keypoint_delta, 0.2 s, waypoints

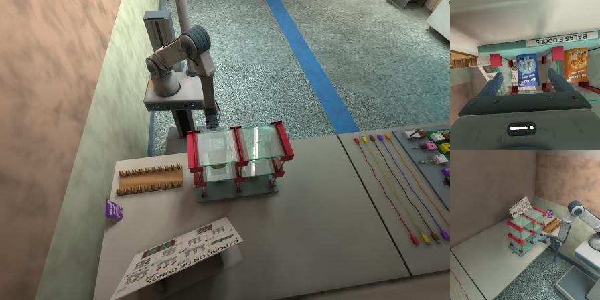R -58 889 541, 11 40 -91, 99 -2 11, 98. Base. Camera 1825, -1 85 53, 100 1 0

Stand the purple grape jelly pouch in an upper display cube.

R489503509471499510481487479 B500500500
